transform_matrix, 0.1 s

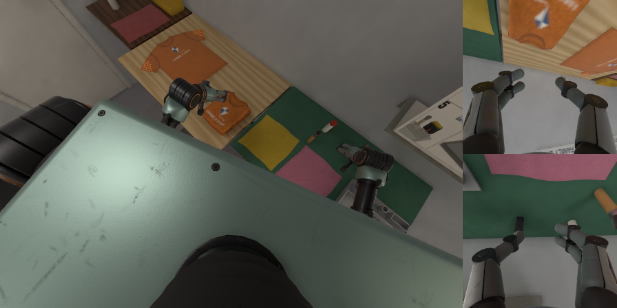R 539 -372 135, 51 -15 -85, 29 96 1, 48, tips 0 -33 145, 12 32 147, -12 32 147. L 485 278 275, 71 0 -71, 0 100 0, 50, tips 0 34 146, 12 -33 147, -12 -33 147. Base. Camera 99 22 817, 28 14 -95, 43 -90 0
right matrix: -0.812 0.289 0.507 0.539 0.249 0.957 -0.146 -0.372 -0.527 0.008 -0.850 0.135; gripper: 0.048; thumb: 0.000 -0.033 0.145; index: 0.012 0.032 0.147; middle: -0.012 0.032 0.147
left matrix: -0.706 -0.001 0.708 0.485 -0.001 1.000 0.000 0.278 -0.708 -0.001 -0.706 0.275; gripper: 0.050; thumb: 0.000 0.034 0.146; index: 0.012 -0.033 0.147; middle: -0.012 -0.033 0.147
base: 0.000 0.000 0.000

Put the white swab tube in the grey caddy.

right matrix: -0.828 0.213 0.519 0.588 0.181 0.977 -0.112 -0.340 -0.531 0.001 -0.847 0.134; thumb: 0.000 -0.034 0.145; middle: -0.012 0.031 0.147
left matrix: -0.706 0.000 0.708 0.486 -0.001 1.000 -0.001 0.278 -0.708 -0.001 -0.706 0.275
